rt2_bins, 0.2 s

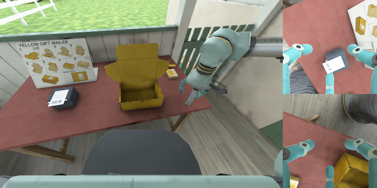R 400 -232 150, 0 0 -100, -6 100 0, 66, tips 0 -41 147, 35 20 147, -36 20 147. L 430 636 311, 14 15 -98, 93 33 18, 76, tips 0 46 147, 40 -23 147, -40 -23 146. Base. Head 0 49. Camera 96 4 513, 66 0 -75, 0 -100 0

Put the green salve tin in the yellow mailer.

0 128 128 128 128 128 128 137 128 128 128 128 128 128 128 128 128 128 128 128 128 128 128 119 128 128 128 128 128 128 128 128 128 137 130 111 128 128
